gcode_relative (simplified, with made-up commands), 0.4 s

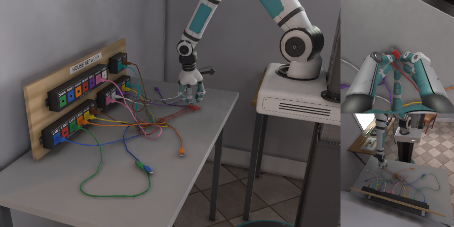R 479 -199 58, -11 -18 -98, 50 84 -21, 30, tips 0 -23 147, 22 -7 147, 14 18 147, -14 19 146, -22 -7 147. Base. Camera 76 1346 707, 28 -86 -41, -95 -32 3

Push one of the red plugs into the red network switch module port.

G91 G1 X-2.5 Y-1.8 Z-4.3 A-0.1 B-0.2 C0.2 S29.8
